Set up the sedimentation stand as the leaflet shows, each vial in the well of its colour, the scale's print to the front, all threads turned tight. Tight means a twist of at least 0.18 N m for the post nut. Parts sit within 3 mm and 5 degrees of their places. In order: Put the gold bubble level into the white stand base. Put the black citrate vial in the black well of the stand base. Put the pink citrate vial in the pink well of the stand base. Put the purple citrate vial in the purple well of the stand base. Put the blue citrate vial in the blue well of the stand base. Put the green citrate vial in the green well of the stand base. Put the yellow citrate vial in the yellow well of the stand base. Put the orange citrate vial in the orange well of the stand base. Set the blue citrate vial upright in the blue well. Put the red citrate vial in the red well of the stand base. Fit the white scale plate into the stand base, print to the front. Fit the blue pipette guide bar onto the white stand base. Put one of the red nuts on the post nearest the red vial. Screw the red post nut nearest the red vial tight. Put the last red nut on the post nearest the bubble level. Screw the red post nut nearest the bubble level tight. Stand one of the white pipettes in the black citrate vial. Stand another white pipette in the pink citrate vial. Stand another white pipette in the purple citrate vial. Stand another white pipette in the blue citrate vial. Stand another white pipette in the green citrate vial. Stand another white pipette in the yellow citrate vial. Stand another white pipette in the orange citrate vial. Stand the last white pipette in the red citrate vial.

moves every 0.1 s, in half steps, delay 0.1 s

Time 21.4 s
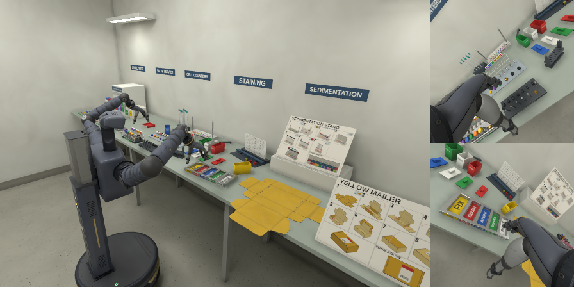C521 R475647568500600500576500565096t515488623i521606624m504606625r487607622l472604602e435614476 L357630703500600500424500435096t515512623i521394624m504394625r487393622l472396602e270621673

hold
R500498500 L500498500
R500492500e500492500 L500492500e500492500
R500482500e500482500 L500482500e500482500
R500474500e500474500 L500474500e500474500
R500468500e500468500 L500468500e500468500
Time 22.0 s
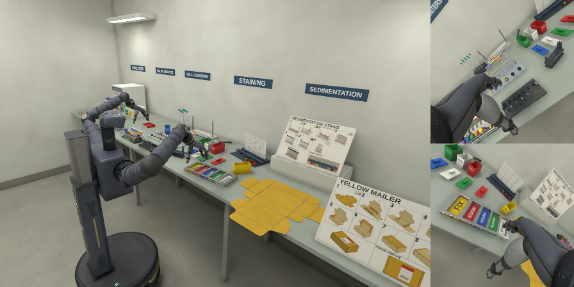C521 R475644568500600500576500565096t515488623i521606624m504606625r487607622l472604602e435611476 L357627703500600500424500435096t515512623i521394624m504394625r487393622l472396602e270618673

R500460500e500462500 L500462500e500462500
R500454500e500456500 L500454500e500456498
R500448500e498452502 L500446500e502450498
R500450500e498454502 L500448498e502452498
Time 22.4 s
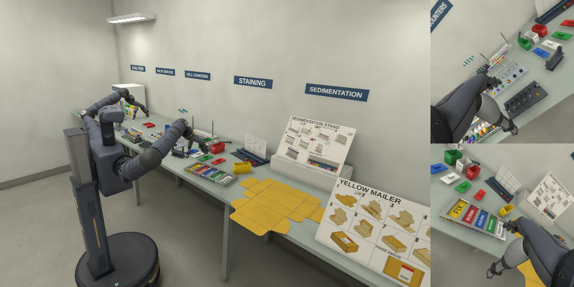C521 R475635568500600500576500565096t515488623i521606624m504606625r487607622l472604602e434601476 L357618703500600500424500435096t515512623i521394624m504394625r487393622l472396602e270608673

R500460500e500460500 L500460498e500460500
R500464500e500462498 L500464500e498462500
R500460500e500460498 L500462502e500460500
R500458498e500458500 L500458500e500458500
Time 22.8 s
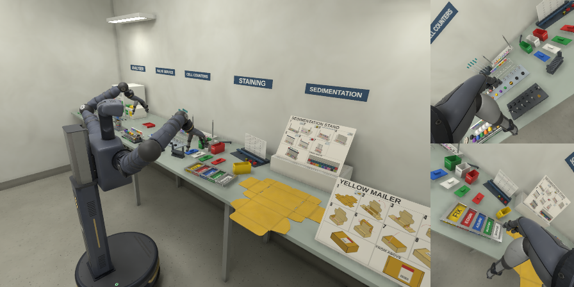C521 R475626568500600500576500565096t515488623i521606624m504606625r487607622l472604602e434593476 L357609703500600500424500435096t515512623i521394624m504394625r487393622l472396602e270599673

R500456498e500458500 L500456500e500458500
R500460500e500460500 L500458500e500460500
R500462500e500462500 L500462500e500462500
R500462500e500462500 L500462500e500462500
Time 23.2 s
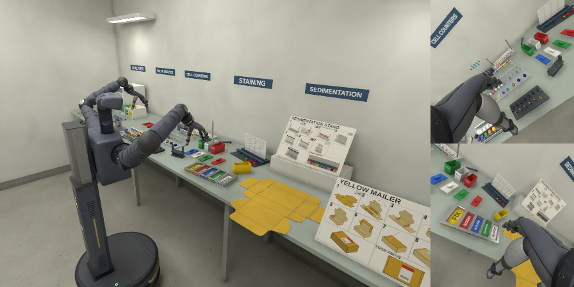C521 R475617568500600500576500565096t515488623i521606624m504606625r487607622l472604602e434584476 L357600703500600500424500435096t515512623i521394624m504394625r487393622l472396602e270591673

R500462500e500460500 L500462500e500462500
R500462500e500460500 L500462500e498462500
R500462500e500460500 L500462500e498462500
R500460500e502462500 L500462500e498462500
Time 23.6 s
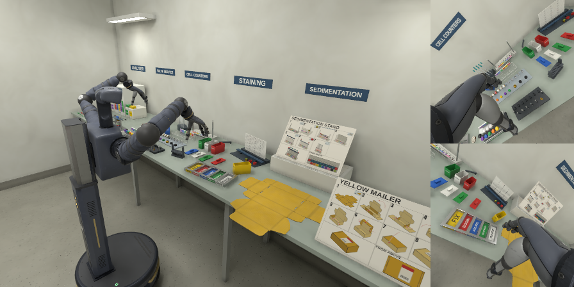C521 R475609568500600500576500565096t515488623i521606624m504606625r487607622l472604602e434575476 L357592703500600500424500435096t515512623i521394624m504394625r487393622l472396602e270582673

R498458500e500460500 L500458500e500460500
R500458500e500460500 L500458500e500460500
R500462500e500460500 L500460498e500460500
R500460500e500460500 L500460498e500460500
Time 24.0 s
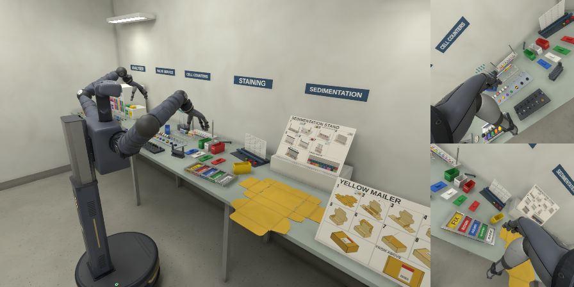C521 R475600568500600500576500565096t515488623i521606624m504606625r487607622l472604602e434567476 L357583703500600500424500435096t515512623i521394624m504394625r487393622l472396602e270573673

R500460500e500460500 L500460500e500460500
R500460500e500460500 L500460500e500460500
R500460500e500460500 L500460500e500460500
R500460500e500460500 L500460500e500460500
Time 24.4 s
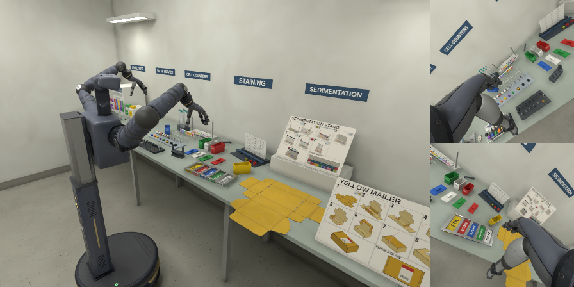C521 R475591568500600500576500565096t515488623i521606624m504606625r487607622l472604602e434558476 L357574703500600500424500435096t515512623i521394624m504394625r487393622l472396602e270565673

R500460500e500460500 L500460500e500460500
R500462500e500462498 L500462500e498462500
R500460500e500460500 L500460500e500460500
R500460500e500460498 L498460500e500460500
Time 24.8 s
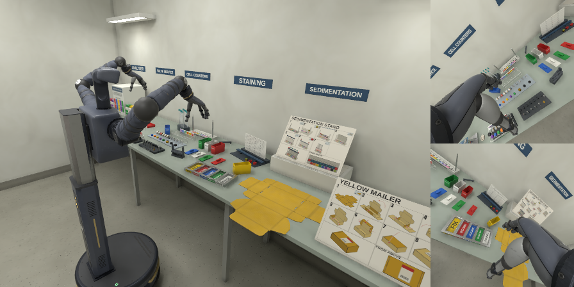C521 R475583568500600500576500565096t515488623i521606624m504606625r487607622l472604602e434549476 L357566703500600500424500435096t515512623i521394624m504394625r487393622l472396602e270556673

R500460500e500460500 L498460500e500460500
R500462498e500462498 L500462500e500462500
R500468498e502464498 L500468500e498466502
R500476500e504470498 L500476500e496474504
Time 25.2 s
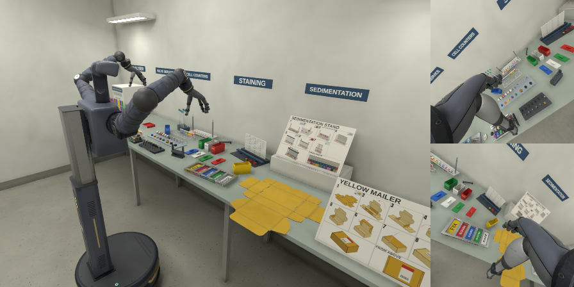C521 R475574568500600500576500565096t515488623i521606624m504606625r487607622l472604602e434541476 L357557703500600500424500435096t515512623i521394624m504394625r487393622l472396602e270548673

R500486500e502480500 L500486500e498484502
R500494500 L500494500
hold
hold
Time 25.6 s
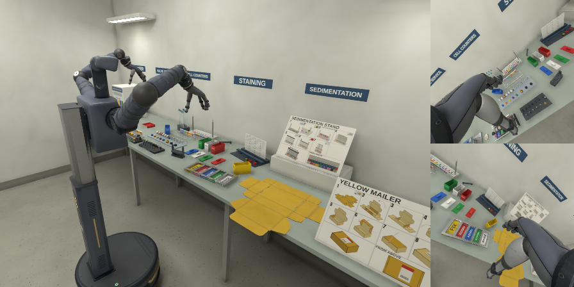C521 R475572568500600500576500565096t515488623i521606624m504606625r487607622l472604602e435539476 L357555703500600500424500435096t515512623i521394624m504394625r487393622l472396602e270546673

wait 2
L500500500
L501508506500498500500
L499526514498496500500e499520512
L496546524498492502500e500538522
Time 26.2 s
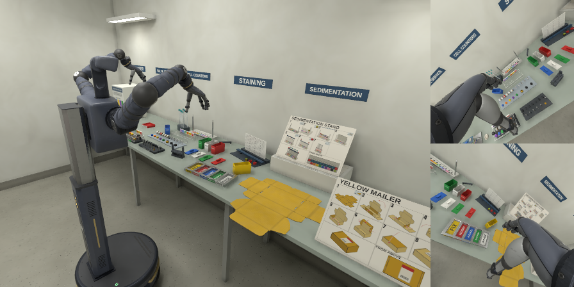C521 R475572568500600500576500565096t515488623i521606624m504606625r487607622l472604602e435539476 L357557704500600500425500434096t515512623i521394624m504394625r487393622l472396602e270548674

L493564533498488502500e498554526
L491582537496484500500e496572528
L487596539496480498500e494586527
L481606540498476498500e492598521
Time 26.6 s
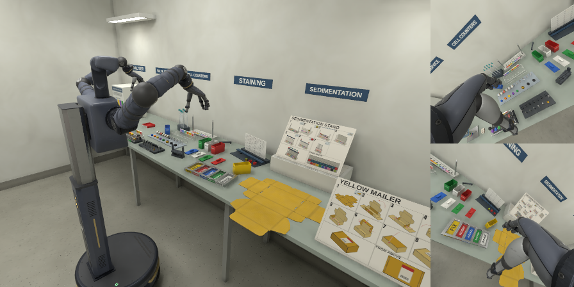C521 R475572568500600500576500565096t515488623i521606624m504606625r487607622l472604602e435539476 L355571710500600497432498427096t515512623i521394624m504394625r487393622l472396602e269558679

L477612536498472498500e487606511
L472614530500468496500e484614501
L466614523500466496500e483614487
L459608516501464494500e480610474
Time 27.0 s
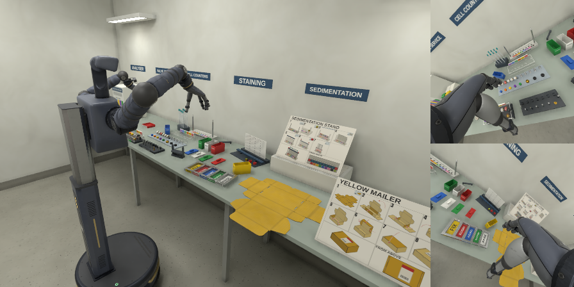C521 R475572568500600500576500565096t515488623i521606624m504606625r487607622l472604602e435538476 L349599718504600496452498412096t515512623i521394624m504394625r487393622l472396602e266587680

L453598510501462494500e479602464
L450588504503462494500e480592456
L452574500504464496500e478576452
R500500500 L453562496504468498500e482562453
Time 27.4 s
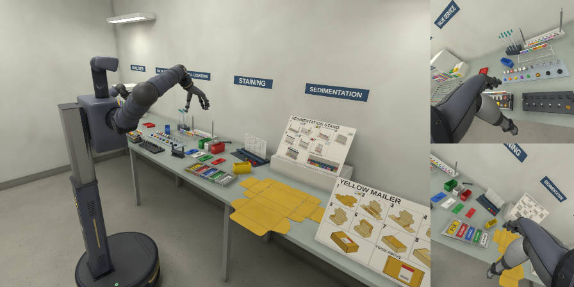C521 R475572568500600500576500565096t515488623i521606624m504606625r487607622l472604602e435539476 L339618720509600500478502402096t515512623i521394624m504394625r487393622l472396602e261607671

L459546493504474498500e484550457
L467534493504480498500e489536465
L478522496502486500500
L490510497
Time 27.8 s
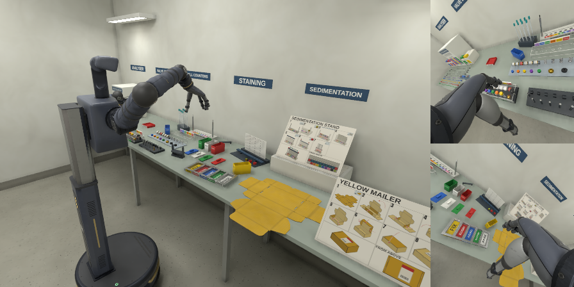C521 R475572568500600500576500565096t515488623i521606624m504606625r487607622l472604602e435539476 L332626719511599504494505400096t515512623i521394624m504394625r487393622l472396602e259616663

L498502500500498500500
hold
hold
hold
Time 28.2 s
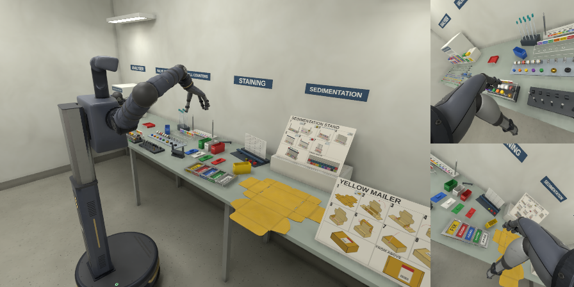C521 R475572568500600500576500565096t515488623i521606624m504606625r487607622l472604602e435539476 L331626719511599504495505400096t515512623i521394624m504394625r487393622l472396602e258616663

Lm500501500
Li498500500m500515500r500508501l500501501
Li496500500m500547485r500538496l502520507
Li495500500m501554465r502562471l505552498
Lm502539454r502552451l507561471
Li498500500m502516466r503524452l505539452
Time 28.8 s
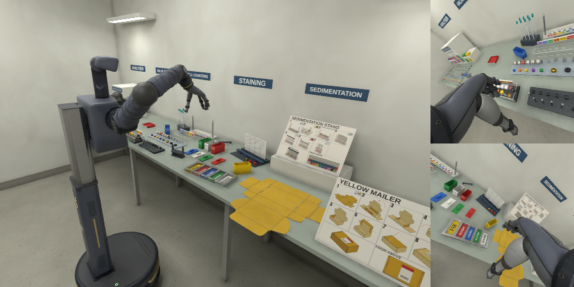C521 R475572568500600500576500565096t515488623i521606624m504606625r487607622l472604602e435539476 L331626719511599504495505400076t515512623i517395624m505448599r488449604l475437606e259616663

Lr501504474l502512465
Ll500499484
hold
Lm500500499r500500499l500499497 B503500496
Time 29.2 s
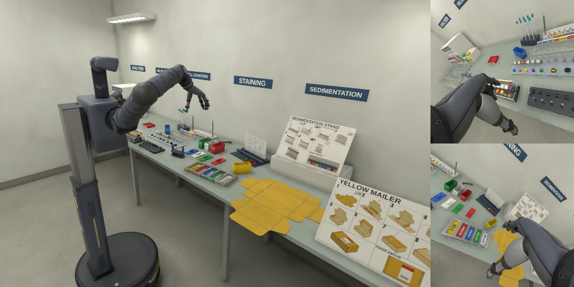C521 R475572568500600500576500565096t515488623i521606624m504606625r487607622l472604602e435539476 L331626719511599504495505400072t515512623i515394624m506456575r490460567l478461562e259616663

B510500484
L502500500 B520499466
R506502501 L508502501 B530499450
R510504501 L512502503 B537498440
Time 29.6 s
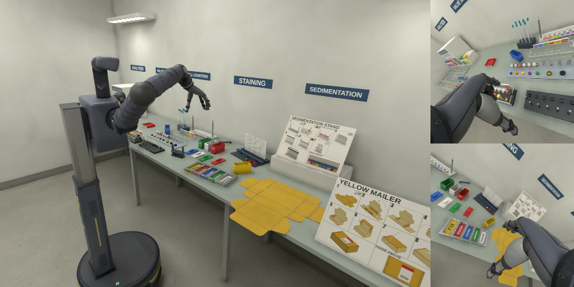C521 R478571562501600500580500560096t515488623i521606624m504606625r487607622l472604602e433539472 L346626722511599504488505401072t515512623i515394624m506456574r490460566l478461560e274616675

B541498435
R504502498 B541497433
B538498439
R496498496 B532498449
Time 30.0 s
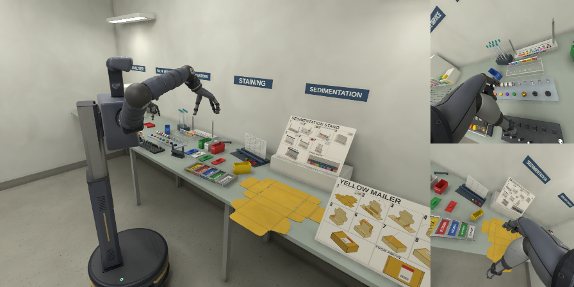C521 R491572546500600500590500543096t515488623i521606624m504606625r487607622l472604602e427539466 L393627729511599501469504405072t515512623i515394624m506456574r490460566l478461560e311616696

B523499464
B513499479
R494496503 L492498499 B505500491
R492496503 L490498499 B504500488
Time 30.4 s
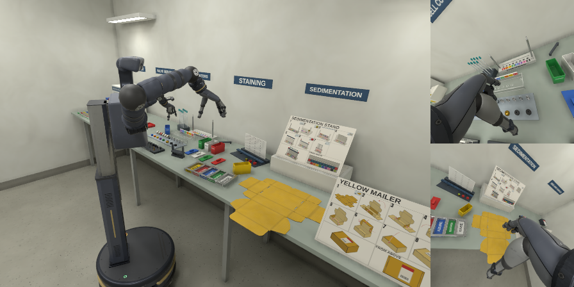C521 R497572537500600500594500534096t515488623i521606624m504606625r487607622l472604602e426539464 L415627728511599500460504408072t515512623i515394624m506456574r490460566l478461560e327616702

B509500475
R502502498 B515499460
L512502499 B519499448
R510504497 B522498439
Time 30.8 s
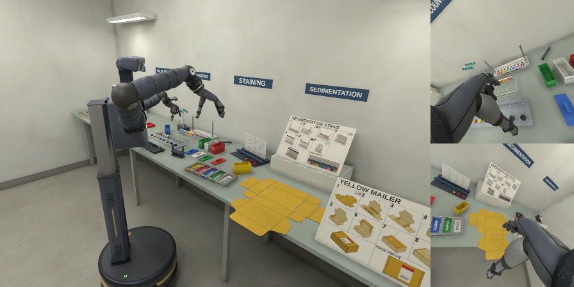C521 R495571530501600500596500528096t515488623i521606624m504606625r487607622l472604602e421539462 L426626726512599499454505411072t515512623i515394624m506456574r490460566l478461560e338616705

B525498433
L498498498 B527498428
R496500498 B528498427
B528498426
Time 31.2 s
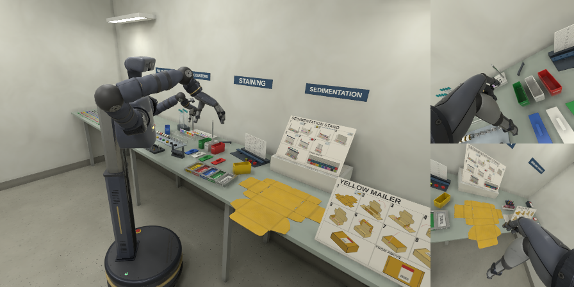C521 R493571504500600500600500505096t515488623i521606624m504606625r487607622l472604602e403539455 L471626711511599497435505424072t515512623i515394624m506456574r490460566l478461560e385616712

B527498429
B525498434
B521498442
R496498500 B517499453
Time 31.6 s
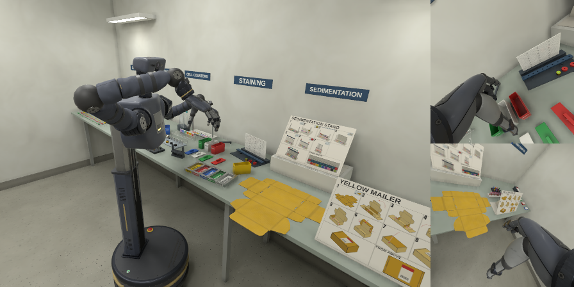C521 R486572482500600500599500484096t515488623i521606624m504606625r487607622l472604602e388539453 L509627689510599495421504439072t515512623i515394624m506456574r490460566l478461560e422616708

L496498502 B513499465
L496498504 B508499477
R500498504
R500498504 L496500504
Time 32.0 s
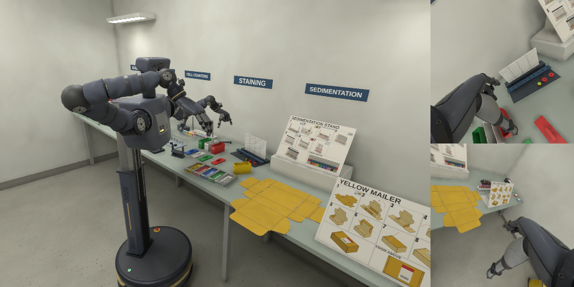C521 R482572473500600500597500475096t515488623i521606624m504606625r487607622l472604602e383539453 L523626677509599494416504447072t515512623i515394624m506456574r490460566l478461560e435616705

hold
hold
hold
hold
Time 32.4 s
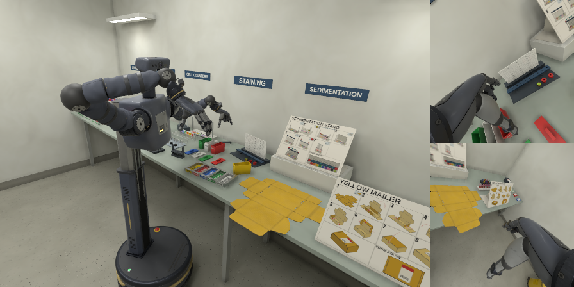C521 R481572474500600500597500476096t515488623i521606624m504606625r487607622l472604602e383539453 L522626678509599494416505446072t515512623i515394624m506456574r490460566l478461560e434616705

L506510501t500492502i500508502 B500500500
L512522505t500488502i500511502
L523544506t500489501i500512501
L535564507500498500500t500490500i500511500
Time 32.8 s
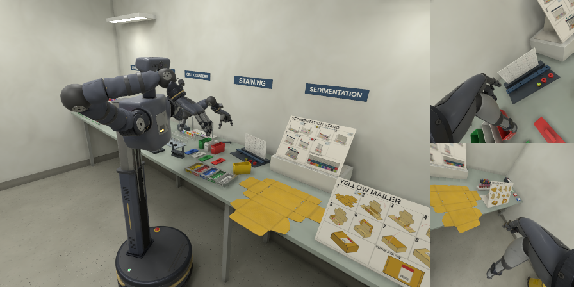C521 R481572474500600500597500475096t515488623i521606624m504606625r487607622l472604602e383539453 L524630678509599494416505447058t515503625i515404626m506456574r490460566l478461560e434616705

L543578506498490498500t500491499i500510499
L549582504496482498500t500490500i500511500
L552582498496476496500t500489500i500512500e540490501
L558580493496470496500t500489500i500512500e556492495
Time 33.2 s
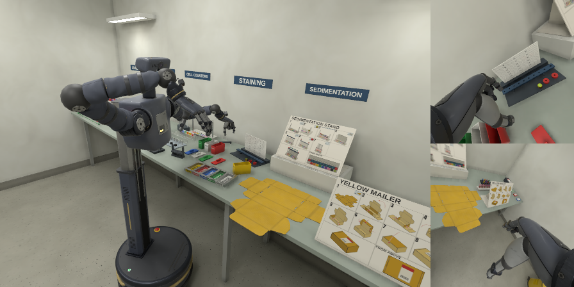C521 R481572474500600500597500475096t515488623i521606624m504606625r487607622l472604602e383539453 L533646679510599493421503439039t515491625i515418625m506456574r490460566l478461560e439616705

L563574485494466497500t500490500i500510500e570516478
L568564474494466497500t500491500i500505500e575550456
L571558464494468497500t500499499i500504499
L573552456494468497500t501486497i502518496m500500498r500499498l501500498
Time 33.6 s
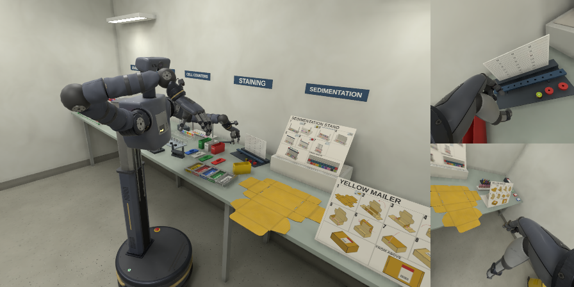C521 R481572474500600500597500476096t515488623i521606624m504606625r487607622l472604602e383539453 L547662675514599491438502422021t515479625i515429625m506456574r490460566l478461560e455625696

L571550456494472497500t500498500i500502500m499500500r500499500l501500500
L563550461496478496500t501485497i501511497m500500499r500500499l500500499
L548546472498486498500t499503501i498491502m500500501r500500501l500500501
L531536483500494498500
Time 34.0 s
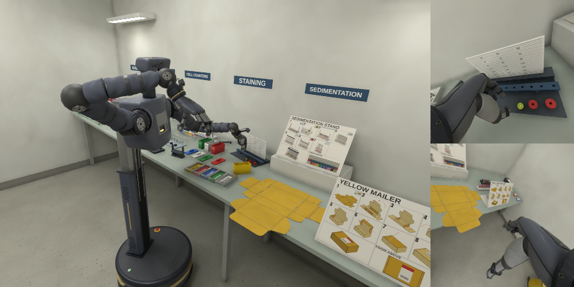C521 R482572474500600500597500475096t515488623i521606624m504606625r487607622l472604602e383538453 L562673667517598491454500411005t516468623i516440623m506456573r490460565l479461559e468635680

L514520495500498498500i499491502r500500501
L504508500t500503501
hold
hold
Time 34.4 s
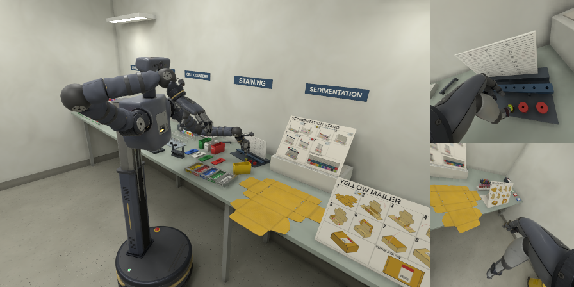C521 R481572474500600500597500475096t515488623i521606624m504606625r487607622l472604602e383538453 L565677665518598491455500411017t515475624i515431626m506456574r490460566l479461560e469636678

hold
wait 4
L498510500500494500500
L496522498500490500500
L496536496500486500500
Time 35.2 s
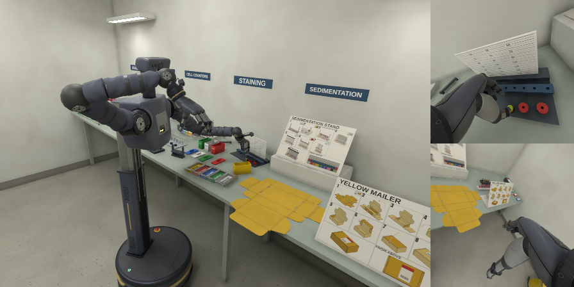C521 R481572474500600500597500475096t515488623i521606624m504606625r487607622l472604602e383539453 L564678666519598491458500409017t515475625i515431626m506456574r490460566l479461560e469638677

L496544496500482500500
L498542498500486500500
L498534500
L498518500
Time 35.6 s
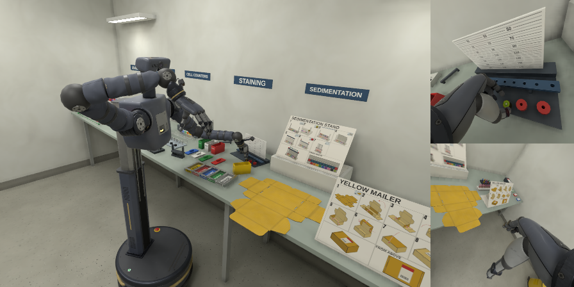C521 R482572474500600500597500475096t515488623i521606624m504606625r487607622l472604602e383538453 L564687665520598493467500406017t515475625i515431626m506456574r490460566l479461560e469641672

hold
hold
hold
L502500500t500494500i500505500
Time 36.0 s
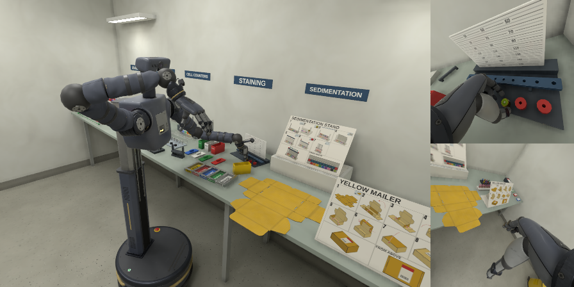C521 R481572474500600500597500475096t515488623i521606624m504606625r487607622l472604602e383538453 L564688665519598493467500406017t515475625i515431626m506456574r490460566l479461560e469641672

Lt500493500
L500500500t500493500i500506500
Lt500494500i500506500
Lt500495500i500506500
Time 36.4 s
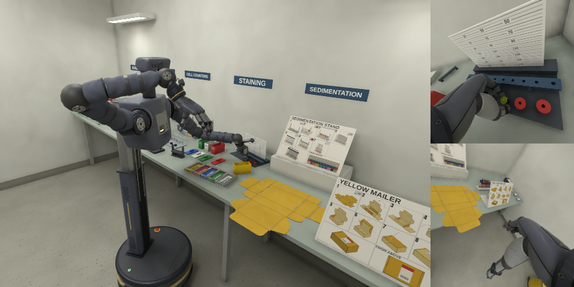C521 R481572474500600500597500475096t515488623i521606624m504606625r487607622l472604602e383538453 L564688665520598493467500406007t515469625i515436626m506456574r490460566l479461560e469641672

Lt500496499i500504499
Lt500492497i501508497m500500498r500500498l500500498
Lt501489496i502511496m500500497r500500497
Li502510497m500500497r500500497l501500497
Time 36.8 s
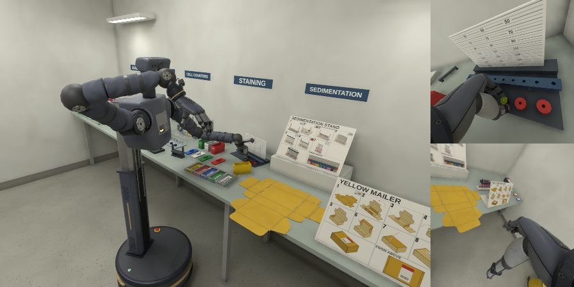C521 R482572474500600500597500475096t515488623i521606624m504606625r487607622l472604602e383538453 L564688665519598493467500406006t515468625i515438625m506456572r490460564l479460558e469641672

Lt501488497i502511497m500500497r500500497
L500498500m500500497r500500497l501499498
Lm500500497r500500497l500500498e503496506
L500496500
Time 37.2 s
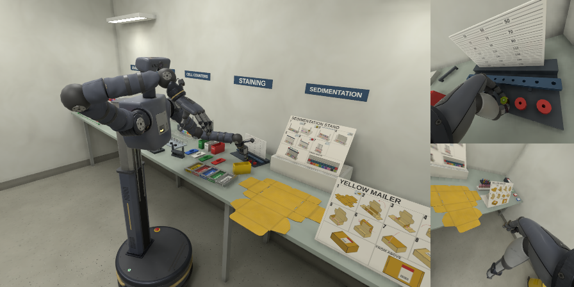C521 R481572474500600500597500475096t515488623i521606624m504606625r487607622l472604602e383539453 L564688665519598493467500406006t515467625i516438626m506456569r490460561l479460555e469641672

L500482500m500500497r500500497l500500498
L500470500
L496468504m500500497r500499498l500499498
L491472509
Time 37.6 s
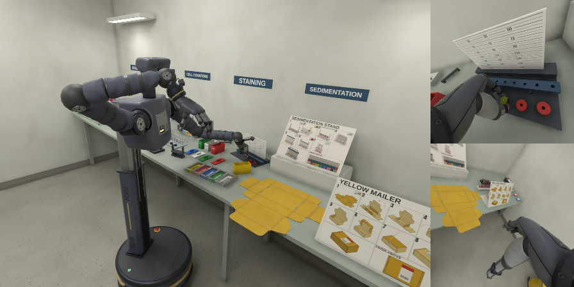C521 R482572474500600500597500475096t515488623i521606624m504606625r487607622l472604602e383539453 L564683665520598493467500406006t515467625i516438626m506456565r490460558l479460553e470639674

L478478528500496500500m500499498r499499498l500499498
L466480547500494500500
L450476569500488500500
L441470581500482500500t502489497m500500499r500498499l500499499e453472558
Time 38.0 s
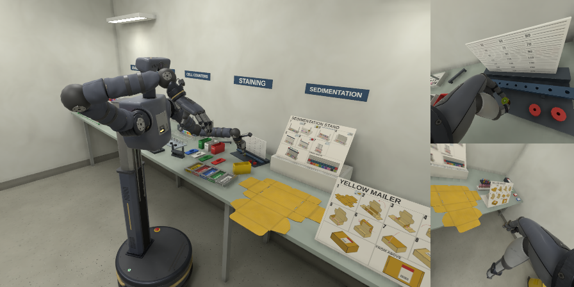C521 R482572474500600500597500476096t515488623i521606624m504606625r487607622l472604602e383539453 L556678675520598494472500404006t515467625i516438626m506455564r490459556l478459551e463637682

L437466586500478500500
L439466585500474502500
L439466583500472502500
L441464585500472500500
